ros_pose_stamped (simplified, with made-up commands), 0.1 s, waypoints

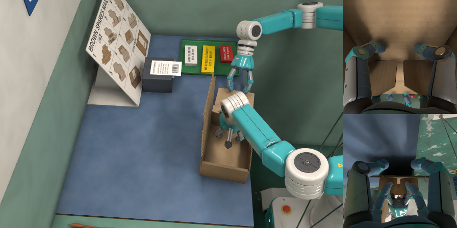R 465 -229 823, 10 63 -77, -62 65 44, 54, tips 0 -34 123, 34 0 123, 0 33 124, -34 0 123. L 496 -57 805, -6 -35 -94, 80 55 -25, 68, tips 0 40 123, 40 0 123, 0 -42 123, -41 0 122. Base. Camera 641 736 1821, 5 -64 -77, -100 -7 0
right_pose: {position: {x: 0.4652, y: -0.2291, z: 0.8233}, orientation: {x: -0.295, y: 0.893, z: 0.300, w: 0.156}}
right_gripper: {position: 0.0536}
right_thumb: {thumb_x: 0.0000, thumb_y: -0.0338, thumb_z: 0.1230}
right_index: {index_x: 0.0336, index_y: 0.0000, index_z: 0.1233}
right_middle: {middle_x: 0.0000, middle_y: 0.0332, middle_z: 0.1236}
right_ring: {ring_x: -0.0339, ring_y: 0.0000, ring_z: 0.1235}
left_pose: {position: {x: 0.4959, y: -0.0570, z: 0.8052}, orientation: {x: 0.445, y: 0.878, z: -0.169, w: 0.054}}
left_gripper: {position: 0.0681}
left_thumb: {thumb_x: 0.0000, thumb_y: 0.0400, thumb_z: 0.1227}
left_index: {index_x: 0.0398, index_y: 0.0000, index_z: 0.1230}
left_middle: {middle_x: 0.0000, middle_y: -0.0416, middle_z: 0.1234}
left_ring: {ring_x: -0.0412, ring_y: 0.0000, ring_z: 0.1224}
base: {forward: 0.0000, left: 0.0000, turn_left: 0.000}

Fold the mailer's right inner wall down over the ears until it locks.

right_pose: {position: {x: 0.4651, y: -0.2229, z: 0.8199}, orientation: {x: -0.301, y: 0.891, z: 0.302, w: 0.153}}
right_gripper: {position: 0.0534}
right_thumb: {thumb_x: 0.0000, thumb_y: -0.0339, thumb_z: 0.1230}
right_index: {index_x: 0.0338, index_y: 0.0000, index_z: 0.1233}
right_middle: {middle_x: 0.0000, middle_y: 0.0334, middle_z: 0.1235}
right_ring: {ring_x: -0.0340, ring_y: 0.0000, ring_z: 0.1234}
left_pose: {position: {x: 0.4962, y: -0.0491, z: 0.7988}, orientation: {x: 0.442, y: 0.878, z: -0.173, w: 0.054}}
left_gripper: {position: 0.0744}
left_thumb: {thumb_x: 0.0000, thumb_y: 0.0471, thumb_z: 0.1238}
left_index: {index_x: 0.0442, index_y: 0.0000, index_z: 0.1238}
left_middle: {middle_x: 0.0000, middle_y: -0.0410, middle_z: 0.1235}
left_ring: {ring_x: -0.0405, ring_y: 0.0000, ring_z: 0.1233}
base: {forward: 0.0000, left: 0.0000, turn_left: 0.001}
